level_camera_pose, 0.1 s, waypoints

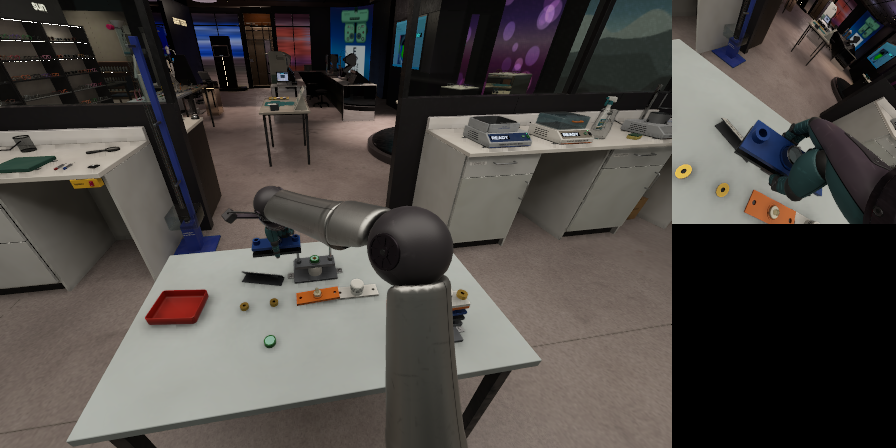R -170 487 622, 1 100 0, -16 0 99, 40, tips 15 19 124, 24 74 125, 7 75 125, -10 43 56, -22 41 51. Base. Camera 672, 0 54 84, 100 0 0
R457622405501600500484500599040t500500500i500500500m500500500r500500500l500500500 B500500500

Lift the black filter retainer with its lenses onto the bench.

R449622398501600500484500599026t503531491i498485497m499485496
